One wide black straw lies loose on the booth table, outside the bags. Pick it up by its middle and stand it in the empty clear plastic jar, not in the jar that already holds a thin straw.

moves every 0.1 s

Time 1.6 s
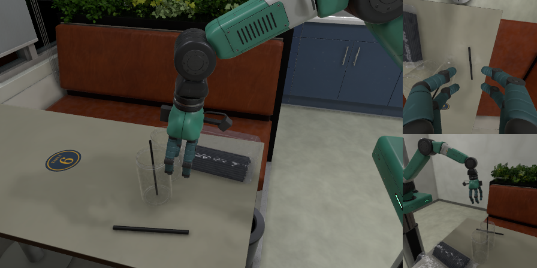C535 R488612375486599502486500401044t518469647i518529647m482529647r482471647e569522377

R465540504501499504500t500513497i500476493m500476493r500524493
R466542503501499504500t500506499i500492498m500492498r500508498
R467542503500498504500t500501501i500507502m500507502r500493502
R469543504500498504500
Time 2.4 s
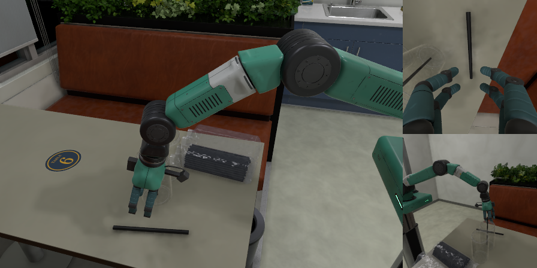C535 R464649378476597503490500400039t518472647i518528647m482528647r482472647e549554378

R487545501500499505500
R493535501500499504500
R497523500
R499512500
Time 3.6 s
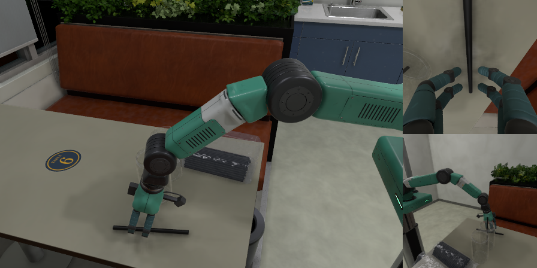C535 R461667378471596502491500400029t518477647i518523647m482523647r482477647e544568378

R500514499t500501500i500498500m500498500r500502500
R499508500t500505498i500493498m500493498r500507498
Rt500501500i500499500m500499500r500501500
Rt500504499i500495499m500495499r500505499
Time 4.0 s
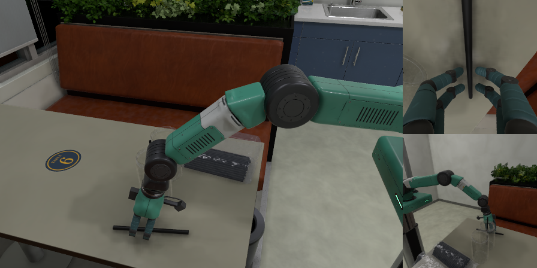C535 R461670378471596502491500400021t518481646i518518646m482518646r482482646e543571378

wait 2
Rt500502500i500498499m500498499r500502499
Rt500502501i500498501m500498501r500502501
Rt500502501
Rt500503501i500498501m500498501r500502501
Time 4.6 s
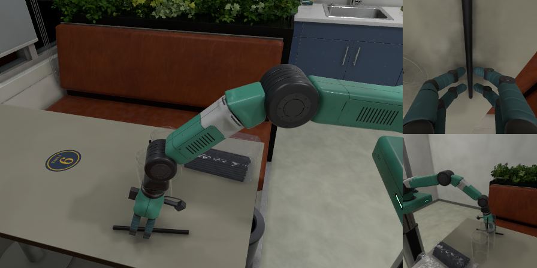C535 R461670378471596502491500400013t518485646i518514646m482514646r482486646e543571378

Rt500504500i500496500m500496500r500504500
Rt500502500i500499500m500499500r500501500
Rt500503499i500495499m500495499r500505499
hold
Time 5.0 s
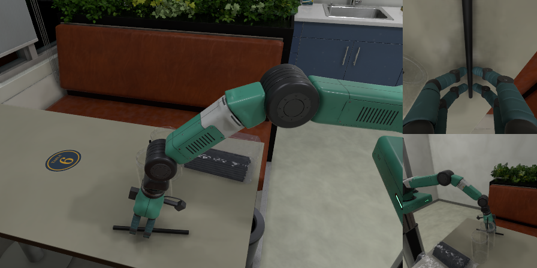C535 R461670378471596502491500400008t518488646i518512646m482512646r482488646e543571378

R500498500t500503499
R500493500t500503499i500496499m500497499r500503499
R500483500501499502500
R501473501501499505500t500503499i500495498
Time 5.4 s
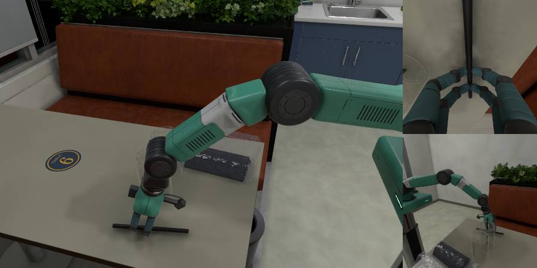C535 R461667378470595503492500400006t518488646i518511646m482508645r482492645e544568378

R502461502501498508500
R503453504501497512500
R504449507501497516500
R505449510501497517500
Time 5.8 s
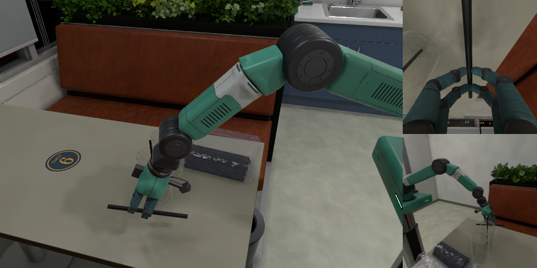C535 R461649379455589503495501400006t518488646i518511646m482508645r482493645e551549378

R504449513501497518500
R504451516501498518500
R504453519501498519500
R505456522501499519500
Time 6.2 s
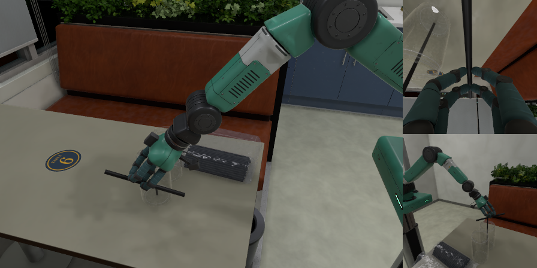C535 R462629386433574502498501400006t518488646i518511646m482508645r482493645e561532382

R505459526500500518500
R504461530500500518500
R504463533500500519500
R505466536500501519500
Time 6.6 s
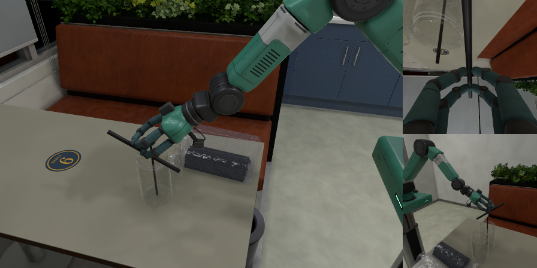C535 R464612397416555502498501400006t518488646i518511646m482508645r482493645e569523389

R505471539500502519500
R505475543500502519500
R505481546500502519500
R504485548501503518500
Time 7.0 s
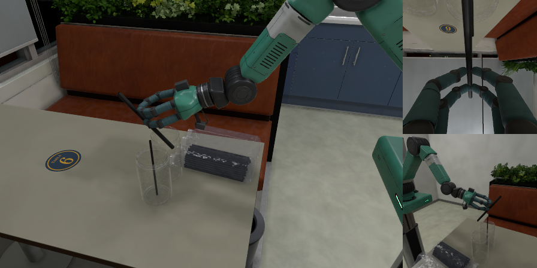C535 R466600414405531505495501400006t518488646i518511646m482508645r482493645e571522399

R504491547501503518500
R504495545501502517500
R504500537500502514500
R502501526500501510500
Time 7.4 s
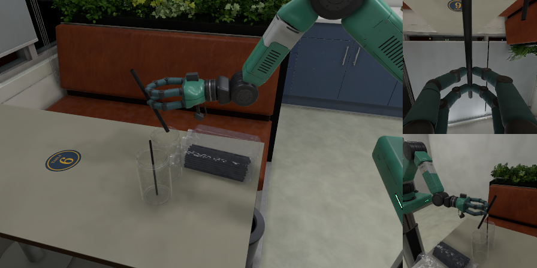C535 R468597432401509508492500400006t518488646i518511646m482507645r482493645e569529410

R501501513
R500500504500500502500
hold
hold
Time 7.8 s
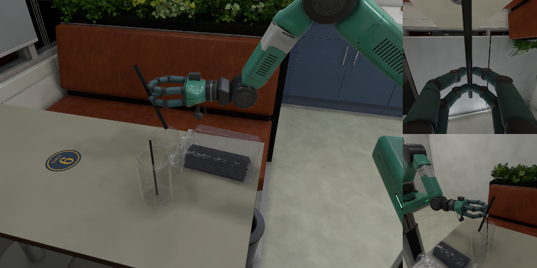C535 R468597436400504508492500400006t518488646i518511646m482507645r482493645e568532413

hold
R500500500
R500502500
R500509500
R501518500
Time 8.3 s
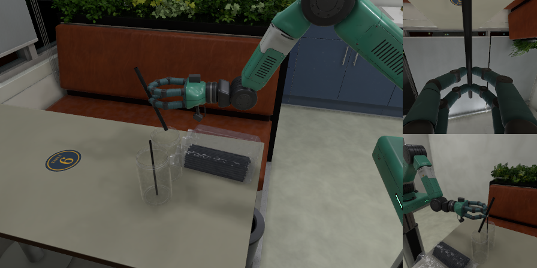C535 R468599436400504508492500400006t518488646i518511646m482507645r482493645e568533413

R502528500
R502537501
R502541501
R502540500
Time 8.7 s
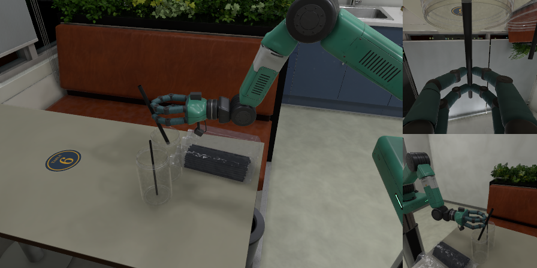C535 R469614436400504508492500400006t518488646i518511646m482507645r482493645e562542416

R503536500
R503530500
R501520500
R501512500
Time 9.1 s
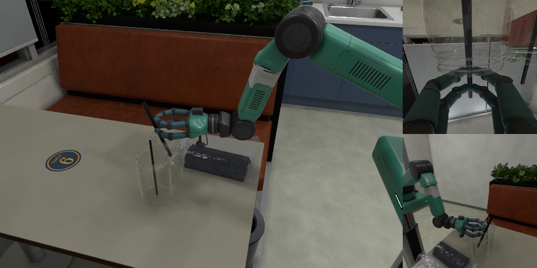C535 R470625436400504508492500400006t518488646i518511646m482507645r482493645e558552418

R500505500
hold
hold
hold
Rt500502500i500498500
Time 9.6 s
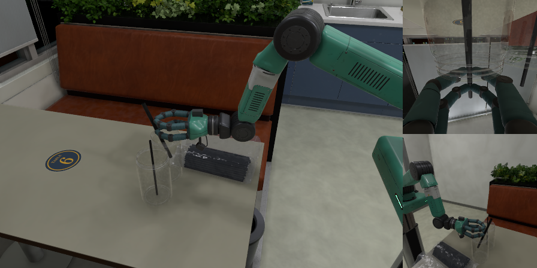C535 R470626436400504508492500400006t518488646i518511646m482507645r482493645e557553419

Rt500499500i500499500m500499500r500501500
Rt500498500i500502500m500502500r500498500
Rt500497499i500502499m500503500r500497500
Rt500498500
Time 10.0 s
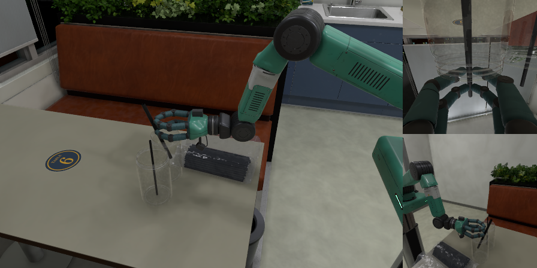C535 R470626436400504508492500400010t518486646i518512646m482509645r482491645e558553419

Rt500499500i500502500m500504500r500496500
R503498500t500497500i500505500m500507501r500493501
R508494499t500497500m500507501r500493501
R517486499t500489500i500512500m500514501r500486501
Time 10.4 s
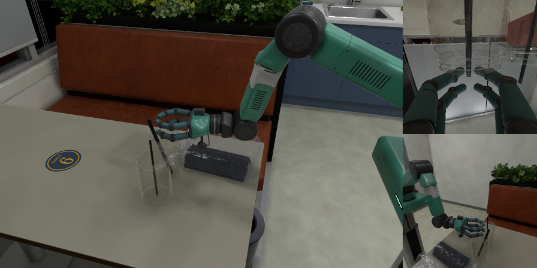C535 R472624436400504508492500400018t518482646i518517646m482516646r482484646e558552419

R527478498t500489501i500512501m500513501r500487501
R535472497t500490500i500511500m500511500r500489500
R540470497t500486500i500515500m500515500r500485500
R536474497t500489500
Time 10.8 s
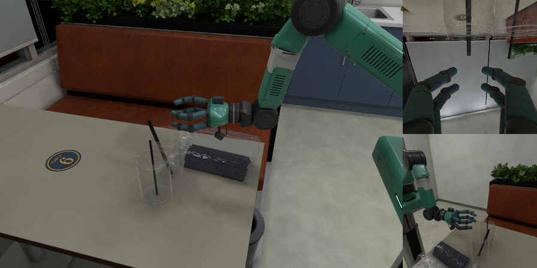C535 R486613435400504509491500400050t518466647i518533646m482533647r482467647e565540419

R527481498m500508500r500492500
R515489499
R506496500
hold
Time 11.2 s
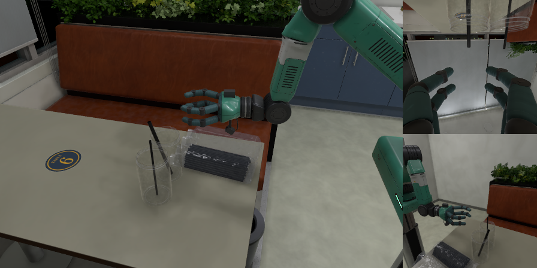C535 R492609434400504508492500400060t518462647i518538646m482537646r482463646e570533420

hold
hold
hold
hold
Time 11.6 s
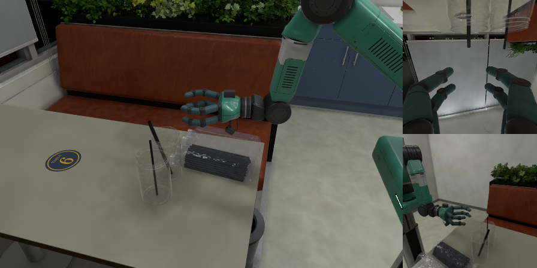C535 R492609434400504508492500400060t518462647i518538646m482538646r482463646e570534420

hold
hold
hold
hold
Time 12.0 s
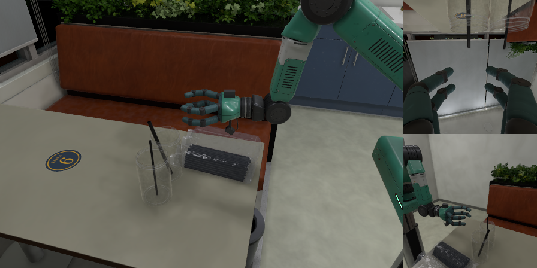C535 R492609434400504508492500400060t518462647i518538646m482538646r482463646e570534420

done
